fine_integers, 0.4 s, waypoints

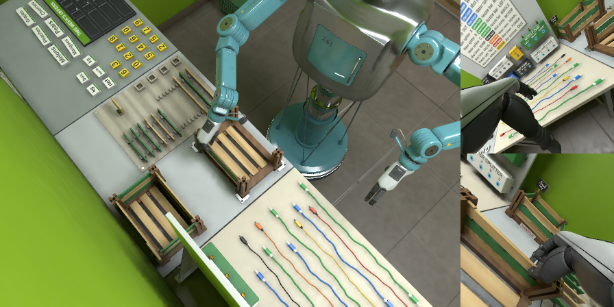R 624 -170 114, 2 2 -100, 100 -10 1, 4, tips 14 36 125, 24 56 126, 5 54 125. L 407 389 219, 0 0 -100, -100 0 0, 96, tips 15 12 123, 21 -106 124, 4 -106 125. Base. Camera 1031 268 1476, -29 -24 -92, -64 77 0
62383,-17031,11431,-23241,-21114,-371,375,1408,3612,12468,2374,5554,12553,468,5421,12541,40701,38918,21943,22218,-22206,-7,9600,1522,1199,12310,2118,-10566,12424,411,-10620,12530,0,0,0

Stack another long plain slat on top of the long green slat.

62401,-17033,11356,-23231,-21115,-374,1395,1446,3164,12467,2367,6117,12541,516,6073,12533,40725,38899,21939,22216,-22205,-12,9600,1522,1199,12310,2118,-10566,12424,411,-10620,12530,1,1,0
